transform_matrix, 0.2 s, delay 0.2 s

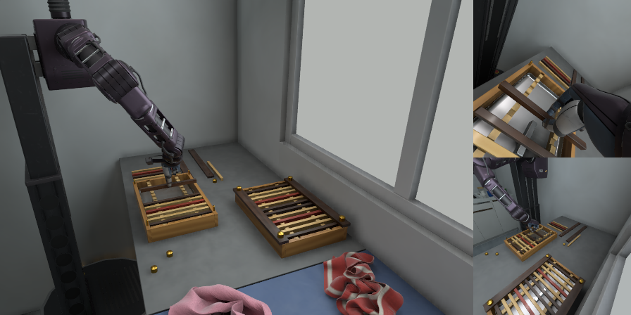R 265 -319 94, 0 1 -100, 19 98 1, 0, tips 13 30 104, 14 48 105, 6 37 55, -8 33 50, -17 32 46. Base. Camera -52 -1330 614, 47 80 -38, 86 -51 -1
matrix: -0.983 0.186 -0.001 0.265 0.186 0.983 0.008 -0.319 0.002 0.007 -1.000 0.094; gripper: 0.000; thumb: 0.013 0.030 0.104; index: 0.014 0.048 0.105; middle: 0.006 0.037 0.055; ring: -0.008 0.033 0.050; little: -0.017 0.032 0.046
base: 0.000 0.000 0.000

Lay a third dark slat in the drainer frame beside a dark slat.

matrix: -0.983 0.184 0.000 0.264 0.184 0.983 0.006 -0.327 0.001 0.006 -1.000 0.079; thumb: 0.014 0.041 0.100; index: 0.015 0.038 0.102; ring: -0.008 0.033 0.049
